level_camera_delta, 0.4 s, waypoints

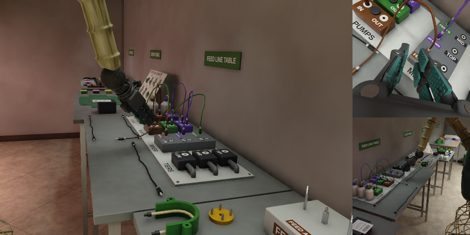R -102 259 1123, 49 72 50, 71 0 -70, 20. Camera 378, 1 22 98, 100 -4 0

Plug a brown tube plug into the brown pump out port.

R447509554472533537500
